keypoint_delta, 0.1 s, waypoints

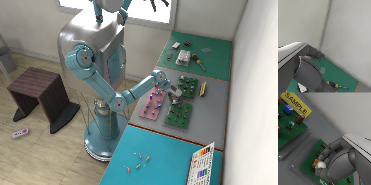R 218 993 890, 4 100 -2, 94 -5 -33, 16, tips 14 30 124, 24 61 125, 7 62 125. L 145 622 1414, 57 57 -60, -75 5 -66, 96, tips 15 12 123, 21 -106 124, 4 -106 125. Base. Camera 1020, 0 72 70, 100 0 0

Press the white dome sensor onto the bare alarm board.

R500505500512498495484500505t505538482i496482492m499482492 L499501500 B500501500
